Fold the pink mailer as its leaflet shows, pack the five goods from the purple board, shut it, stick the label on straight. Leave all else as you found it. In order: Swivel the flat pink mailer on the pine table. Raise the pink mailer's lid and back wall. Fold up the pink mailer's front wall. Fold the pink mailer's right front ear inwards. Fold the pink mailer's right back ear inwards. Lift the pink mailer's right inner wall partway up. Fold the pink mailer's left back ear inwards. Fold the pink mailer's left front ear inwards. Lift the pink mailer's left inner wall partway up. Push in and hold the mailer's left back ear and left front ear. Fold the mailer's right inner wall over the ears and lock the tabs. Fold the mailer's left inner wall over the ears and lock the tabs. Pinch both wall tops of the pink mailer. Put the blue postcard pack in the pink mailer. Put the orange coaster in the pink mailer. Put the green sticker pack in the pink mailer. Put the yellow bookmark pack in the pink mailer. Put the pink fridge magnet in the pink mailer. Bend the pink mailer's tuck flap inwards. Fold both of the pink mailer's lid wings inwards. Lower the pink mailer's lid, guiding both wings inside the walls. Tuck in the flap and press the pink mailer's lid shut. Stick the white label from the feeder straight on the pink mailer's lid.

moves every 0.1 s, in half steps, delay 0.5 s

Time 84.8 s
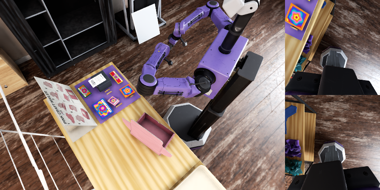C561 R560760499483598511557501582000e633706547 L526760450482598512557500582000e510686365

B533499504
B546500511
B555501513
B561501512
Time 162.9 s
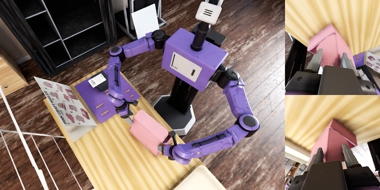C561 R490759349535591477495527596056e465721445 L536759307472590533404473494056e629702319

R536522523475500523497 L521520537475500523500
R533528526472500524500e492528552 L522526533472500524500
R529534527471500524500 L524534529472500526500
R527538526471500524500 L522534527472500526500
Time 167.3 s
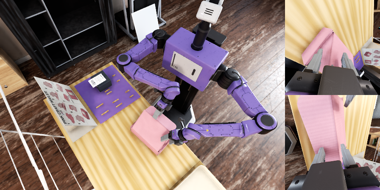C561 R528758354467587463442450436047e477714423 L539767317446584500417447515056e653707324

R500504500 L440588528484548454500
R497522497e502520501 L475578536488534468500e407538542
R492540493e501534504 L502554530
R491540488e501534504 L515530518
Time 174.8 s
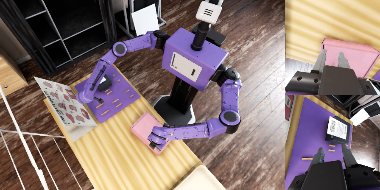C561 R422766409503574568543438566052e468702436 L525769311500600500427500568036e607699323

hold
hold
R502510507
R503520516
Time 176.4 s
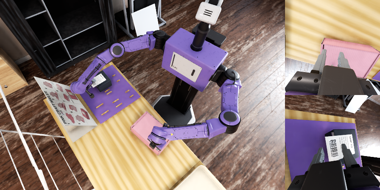C561 R412780430514574566564443551052e464709445 L525769312500600500427500568036e607700323

hold
hold
hold
hold
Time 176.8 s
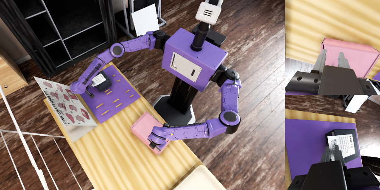C561 R412780429514574566564443551014e464709445 L525769311500600500427500568036e607700323

R500506500
R501494503e493486521
R503468503e491468531
R505440504e490452535
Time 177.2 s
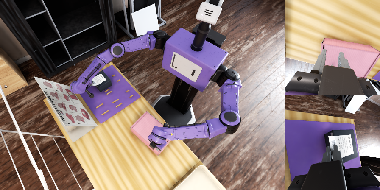C561 R413779430514574566564442551008e464709444 L525769311500600500427500568036e607700323

R499410502e497434533
R500388500e503426522
R502396501e509432510
R504432501e506460502
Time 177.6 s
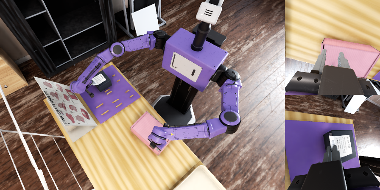C561 R413777430515573566563442551004e464708445 L525769311500600500427500568036e607700323

Re503484497
hold
hold
hold
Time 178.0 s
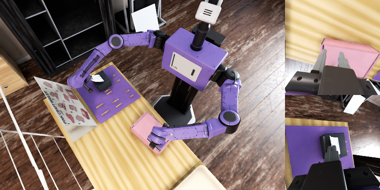C561 R413762430514574565564443552000e463698451 L525769311500600500427500568036e607699323

R515492480502484501500
R530486457504464501500
R547478427505442504500e511460500
R558474412506430506500e513460498
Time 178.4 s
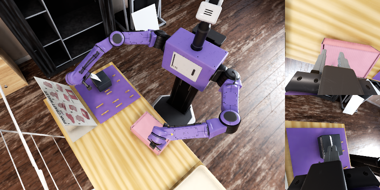C561 R414756430514574565564443552000e464693451 L525769311500600500427500568036e607699323

R568474403506422506500e514462496
R572474402506418506500e515468488
R576478404507418505500e515474488
R577480406507420505500e513482486
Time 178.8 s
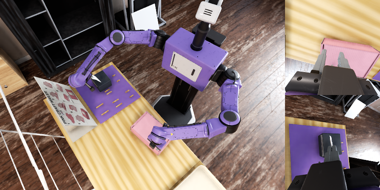C561 R416755426505573568557442558000e465691451 L525769312500600500427500568036e607699323

R580484409506420506500e511486487
R582486410506420506500e507492486
R585488413506418506500e505498485
R589490415507418505500e503504484
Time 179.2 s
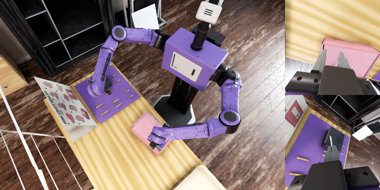C561 R428750409469570564526441577000e467684450 L525769311500600500427500568036e607699323

R592494418507418505500e503508486
R594496420507420505500e501512485
R595500423506420506500e496520486
R596502426506420506500e494526487
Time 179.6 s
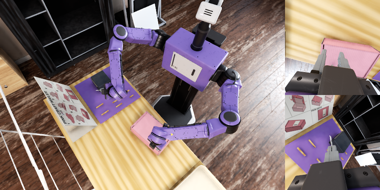C561 R443747393439566544489438578000e469681447 L525769311500600500427500568036e607699323

R599506429506418506500e491532488
R600508431506418506500e490534492
R603510434507418505500e489536494
R605512437507418505500e491536495
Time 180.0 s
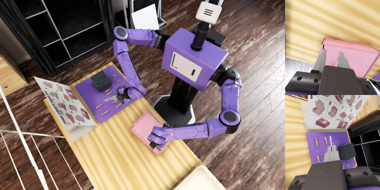C561 R459746378423562511456434561000e470682445 L525769311500600500427500568036e607699323

R608516440507418505500e491534497
R608520445506418506500e493532495
R610522447504418506500e492530499
R609524449504416506500e493526502
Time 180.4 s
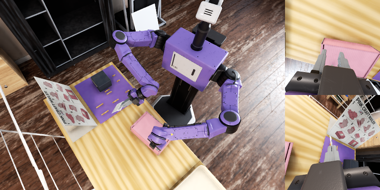C561 R477747366424559474435430530000e469687442 L525769311500600500427500568036e607699323

R610526452507416505500e496524499
R606526457507420505500e496518499
R590524468505434504500e499514496
R563518478503452503500e499510497
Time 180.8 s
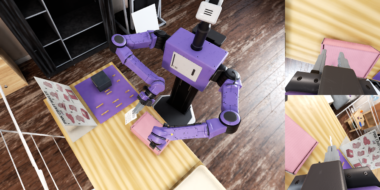C561 R496749355442559443432427493000e468693440 L525769311500600500427500568036e607699323

R534512488502472501500
R513506494
hold
hold
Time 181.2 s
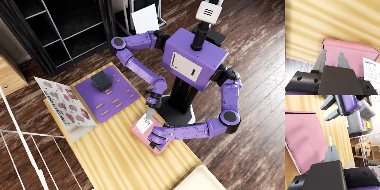C561 R516754347474560424447426459000e468697439 L525769311500600500427500568036e607699323

hold
hold
R494524498
R492546497
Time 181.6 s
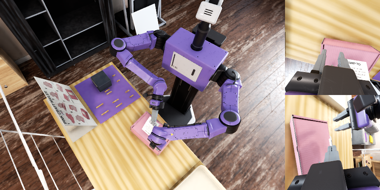C561 R522755345486561422455426450000e468698439 L525769311500600500427500568036e607699323

R494552498
R501538503501500498500
R507528509
R515528518501500498500 L499500504
R518532521503500497500 L487500519
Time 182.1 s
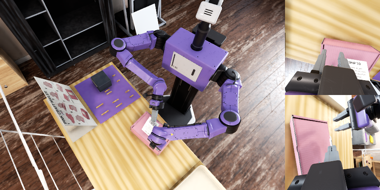C561 R522756344486561422455426450000e468698439 L525769311500600500427500568036e607699323

R520536522 L472504539e474504508
R517540519503500497500 L452510564e457506515
R515544518503500497500 L444518582e447510519
R512544515 L446532589
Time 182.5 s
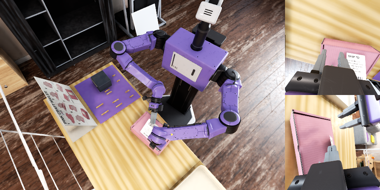C561 R522764345486561422455426450000e468702437 L525769311500600500427500568036e607699323

R509540512503500497500 L456544589
R506528506 L476548568
L493542544
L502534520
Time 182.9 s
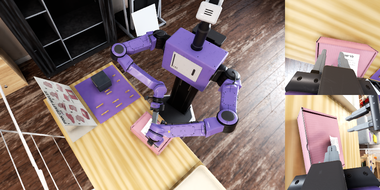C561 R525770348487562423454428449000e468706436 L521769317500600500427500568036e603700324

R504500501500500500514 L504530508
R502500501500500500508 L501526503e498516499
R501498503 L500520500e498516499
R507496509 Le498512499
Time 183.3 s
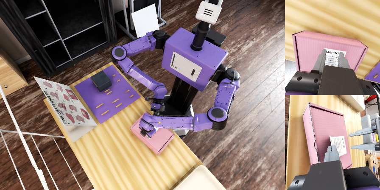C561 R526777350489564424452429448000e468710435 L512776332500600500427500568036e594702328

R516494516 L501504498
R523490525
R523484531
R501476551e484494533
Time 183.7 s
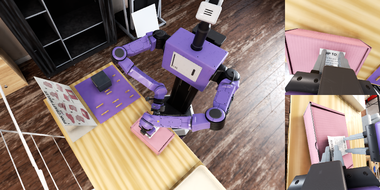C561 R527778350488564424452429448006e469711435 L513782334500600500427500568036e593704328

R478472564e471486564
R471478553e472488562
hold
hold
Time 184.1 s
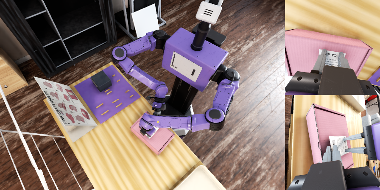C561 R529777353488564424452429448007e469711435 L513783335500600500427500568036e593705328

hold
hold
hold
hold
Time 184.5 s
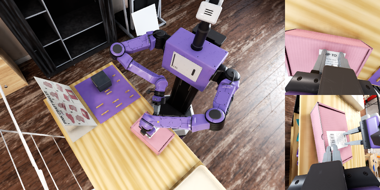C561 R528772363489564424452429448007e465709443 L513783334500600500427500568036e593705328

R474494519506500496540
R448488539512500489540
R411482562519500483540 L500496500
R388480571522500478539e483460681 L503490503
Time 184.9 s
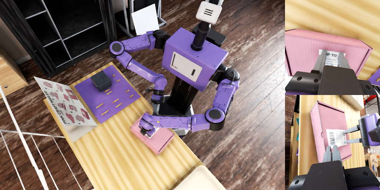C561 R527772363489564424452429448007e464709444 L513783335500600500427500568035e593705328

R372476570525502477500e501472691 L519486519
R366476561526502475500 L534488535
R361478551526500475500 L533502533
R363480539524500474500 L519512517
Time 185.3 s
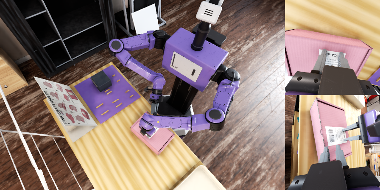C561 R523771366490566426451432446036e462706450 L513783334500600500427500568035e593705328

R384484527520500479500 L505510504
R414490516514500484500 L501498503
R451494506 L517488519
L534488535e522488491
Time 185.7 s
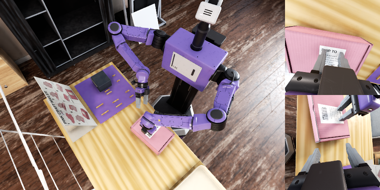C561 R502768378499577437442448437075e461701482 L515781337500600500427500568036e596703327

R497498501502500501500 L535502533
L519514519
L504512506
L501498503
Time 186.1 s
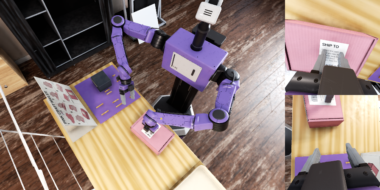C561 R481765384510584447437464432075e465702495 L517783340500600500427500568036e597702326

L517486519
L536486536
L534502535e515496495
Re499508502 L519514519
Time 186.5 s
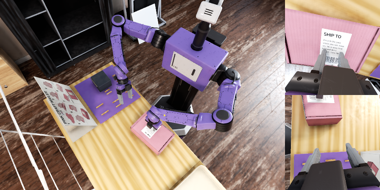C561 R479764384511585448436466431075e465701495 L523782345500600500427500568036e600701325

L504512506
L498498499
hold
L502492501
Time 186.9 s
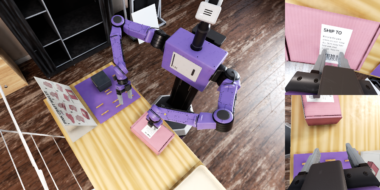C561 R478765384511585448436466431075e465701495 L525781348500600500427500568036e601699325

hold
hold
hold
hold
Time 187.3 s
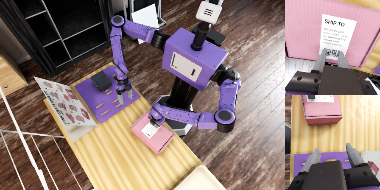C561 R478765384511585448436466431075e464702495 L527783350500600500427500568036e602700324

hold
L503474497500500500539
L508448490
L522422474e538464494
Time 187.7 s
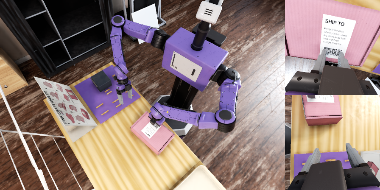C561 R478765384511585448436466431075e464702495 L527782350500600500427500568036e603699324

L537414456e561464490
L553418438e579470487
L564428425e586472490
L571444417e590484491
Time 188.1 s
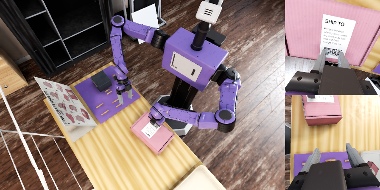C561 R478765384511585448436466431075e464702495 L527781350500600500427500568050e603699324

L575454412e591494494
L576462410e588502497
L575468412e580506501
R500500500 L564478427e567508502
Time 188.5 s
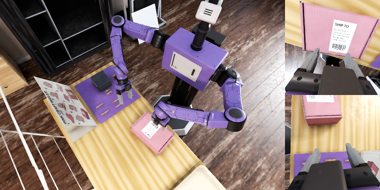C561 R478765384511585448436466431075e464702495 L533767343499600500427499568075e612692323

L546486446
L525494471
L511498487
hold
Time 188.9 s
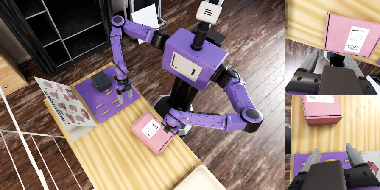C561 R478765384511585448436466431075e464702495 L545757328499600500427499568075e629691322

hold
hold
hold
hold
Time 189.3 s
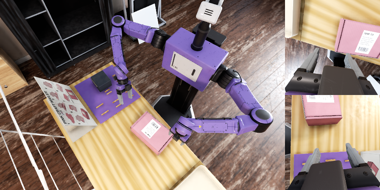C561 R478765384511585448436466431075e464702495 L555754318499600501427499568075e638692322

hold
hold
hold
hold
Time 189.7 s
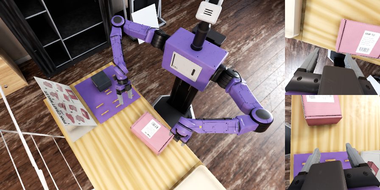C561 R478765384511585448436466431075e464702495 L555754317500600500427500568075e639692322

hold
hold
hold
hold
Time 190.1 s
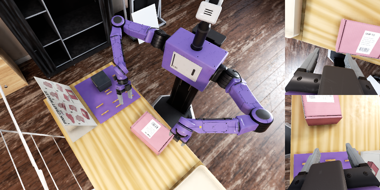C561 R478765384511585448436466431075e464702495 L555754317500600500427500568075e639692322

hold
hold
hold
hold
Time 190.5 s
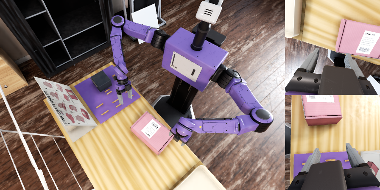C561 R478765384511585448436466431075e464702495 L555754317500600500427500568075e639692322

done
